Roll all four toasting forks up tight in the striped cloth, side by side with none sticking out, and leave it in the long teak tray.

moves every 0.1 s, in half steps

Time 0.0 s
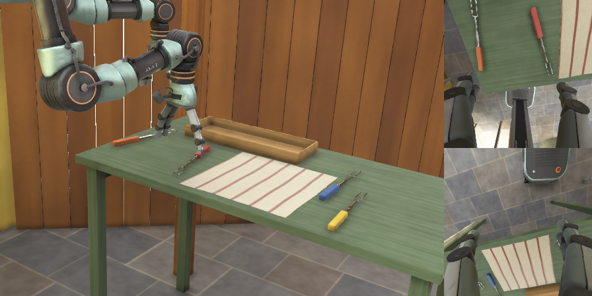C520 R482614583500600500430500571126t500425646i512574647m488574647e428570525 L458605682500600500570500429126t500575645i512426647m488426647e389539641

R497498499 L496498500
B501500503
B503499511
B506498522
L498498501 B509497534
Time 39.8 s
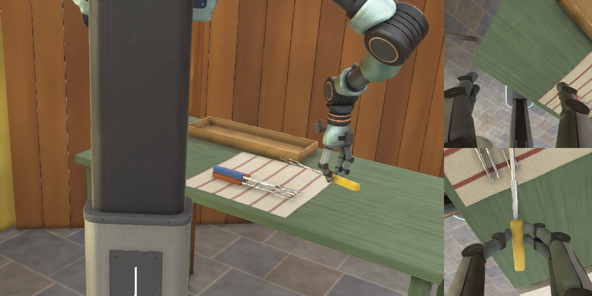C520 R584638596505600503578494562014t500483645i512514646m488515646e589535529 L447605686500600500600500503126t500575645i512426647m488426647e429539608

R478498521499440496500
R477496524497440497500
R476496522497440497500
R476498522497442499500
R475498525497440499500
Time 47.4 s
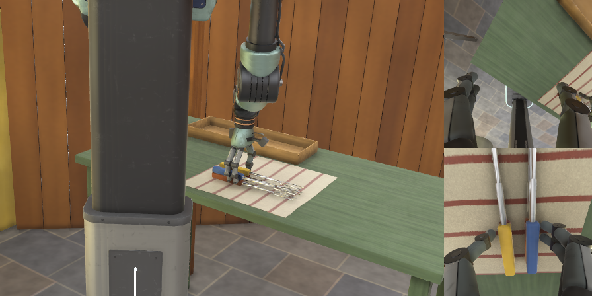C520 R525658640500600500445500416074t500454646i512545647m488545646e526571566 L447605686500600500600500503126t500575645i512426647m488426647e429539608

R499510498
hold
R499500498
hold
hold
R499496498t500504500i500496500m500495500
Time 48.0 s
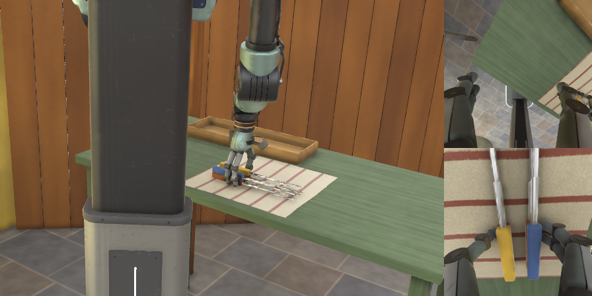C520 R525660640500600500445500416074t500454646i512545647m488545646e526570566 L447605686500600500600500503126t500575645i512426647m488426647e429539608

Rt500512500i500488500m500488500
Rm500488500
Rt500512500i500488500m500493501
Rt500501500i500499500m500499500
Rt500502499i500498499m500499499
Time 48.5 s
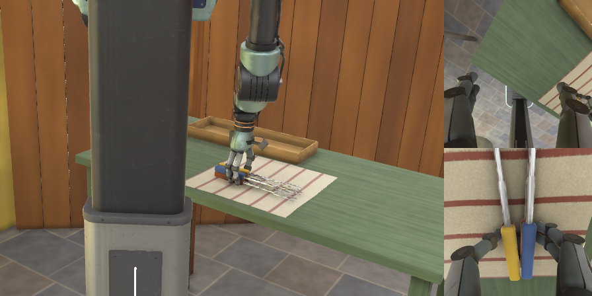C520 R525660640500600500445500416051t500466646i512534647m488534647e526570566 L447605686500600500600500503126t500575645i512426647m488426647e429539608

Rt500511497i500491498m500490498
Rt500515497i500488498m500487498
hold
Rt500510498i500491499m500490499
Rt500510498
Rt500498501i500500501m500500501
Rt500497501
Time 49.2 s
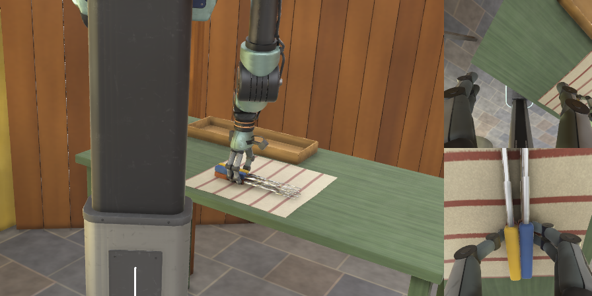C520 R524660640500600500445500416036t500473645i512527646m488527646e526570566 L447605686500600500600500503126t500575645i512426647m488426647e429539608

Rm500501500
R499498498
hold
Rt500497500i500503500m500503500 Lt500497500i500504500m500504500
Rt500496500i500505499m500504500 L493502494t500488500i500512500m500512500
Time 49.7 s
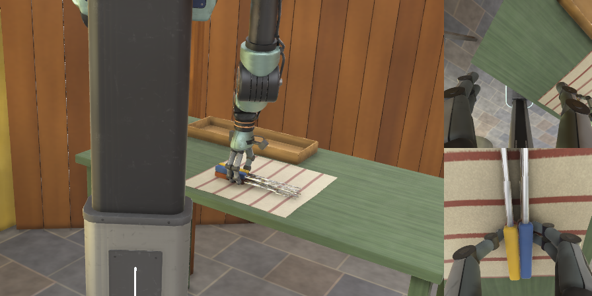C520 R525660640500600500445500416043t500469645i512529647m488529647e526570566 L447605686500600500600500503126t500573646i512429647m488429647e429539608

R499494498 L488508492t500488500i500512500m500512500
R499478498i500502500 L481514490500498500500t500490500i500511500m500511500
R499458498 L476518488t500493500i500511500m500511500
R499444498 L473522485499498498500t500494500i500511500m500511500
R499440496500504500500 L472524483499496498500t500495500i500511500m500511500
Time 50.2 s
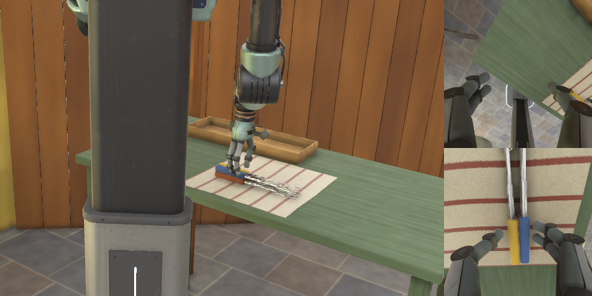C520 R525651640500600500445500416048t500467645i512532647m488532647e526571563 L441610683500600499600500505093t500558646i512448647m488448647e427543606

R493448498498524501500 L472526483t500494500i500511500m500511500
R487458501499550503500 L472530478499498498500t500493500i500511500m500511500
R485478499499568503500 L474528478t500492500i500511500m500511500
R484492498497576503500 L477526479501498497500t500491500i500512500m500512500
R483500500497578503500 L483524479501498497500t500491500i500512500m500512500
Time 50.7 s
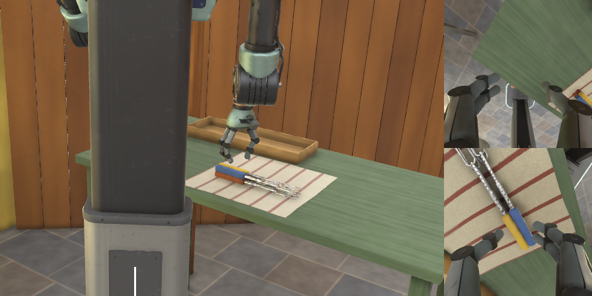C520 R522644640498600499414498449048t500467645i512532647m488532647e525571562 L435617679502600499600498506069t500548646i512462647m488462647e424550601

R483500500499580503500 L486522480499500498500t500491500i500512500m500512500
R482500498499580503500 L488516481499500498500t500491500i500506500m500506500
R482500498497578503500 L490516480t500489500i500505500m500505500
R482500498495578504500 L489518478501500497500t500488500
R483500500495580504500 L489522476500500496500t500497499i500504499m500504499
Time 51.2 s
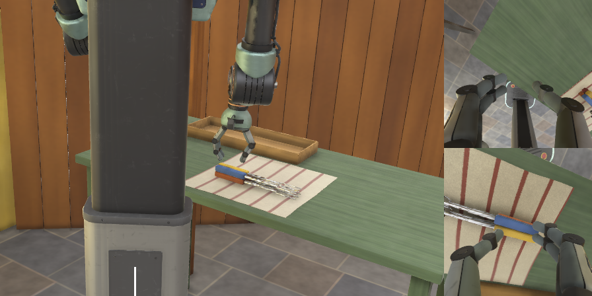C520 R517645640494600499404495528048t500467645i512532647m488532647e523571562 L432624673504600499600496507040t500531646i512474647m488474647e422554596

R483500500494580502500 L489524472t500488496i500511497m500511497
R482500498496578501500 L488526468500500496500t500497499i500502499m500502499
R482500498494580502500 L489528466t500487497i500507498m500507498
R482500498495580504500 L490526463500500496500t500500501i500495501m500495501
R483498500494578502500 L493524464500502496500
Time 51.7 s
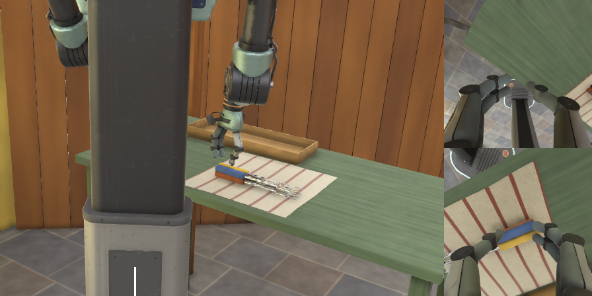C520 R512645640491600499448496585048t500467645i512532647m488532647e521571563 L430631665508600499599492507027t500523644i512479645m488479645e420560588

R483498500493578503500 L492524462500502496500t500504502
R483498500493574503500 L492522462500500496500t500502501
R484500498493572503500 L493524460500500496500
R484500498493570503500 L496522461500502496500
R484500498493572503500 L495520459500502496500
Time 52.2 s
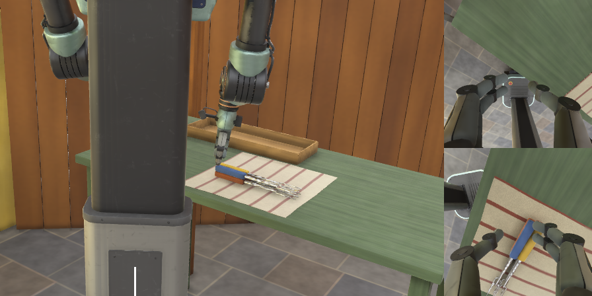C520 R507645640488599499514503599048t500467645i512532647m488532647e518571563 L428638655512599500599488505033t500526645i512475646m488475646e418565578

R485498499493574503500 L495518459
R484498498491576504500 L495518459500500496500
R482498498488578502500 L495516459500502496500
R482500498488580502500 L495516459500502496500
R483498500488578502500 L496514463
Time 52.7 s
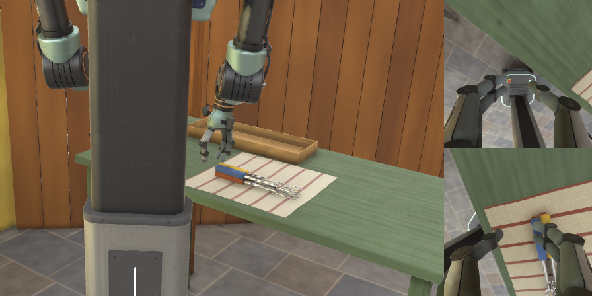C520 R503645640485599499575512565048t500467645i512532647m488532647e516570564 L427643644516599500599484504033t500526645i512475646m488475646e417569567

R482498498488576502500 L496512467501500497500
R483498500488576502500 L498508473501502497500
R485500499490574502500 L498506479501502497500
R489498498493556503500 L499504485
R492498497494536502500 L499504487
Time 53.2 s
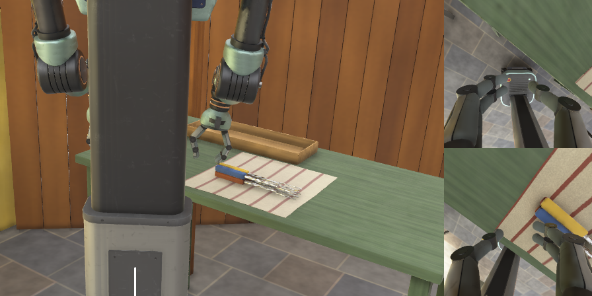C520 R499645641482598499598518509048t500467645i512532647m488532647e514570564 L427645639518598500598482503033t500526645i512475646m488475646e416570561

R497498499496518501500
hold
hold
hold
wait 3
R501500497 L500496496
